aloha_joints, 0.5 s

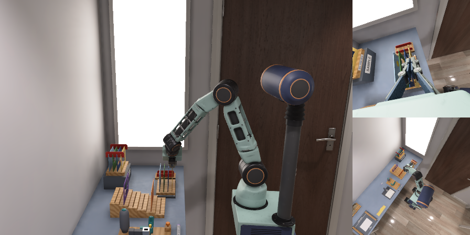R joints -4 16 -21 127 -65 41 -57, 401 -291 156, 6 -71 -71, -100 -8 0, 1. Torso joints 315. Base. Camera 259 1279 850, 8 -96 -27, -100 -8 1
[-0.067, 0.277, -0.359, 2.222, -1.140, 0.708, -0.991, 0.01, 0.315, 0.000, 0.000, 0.000]

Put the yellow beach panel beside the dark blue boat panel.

[-0.051, 0.308, -0.370, 2.214, -1.163, 0.675, -0.974, 0.00, 0.315, 0.000, 0.000, 0.000]
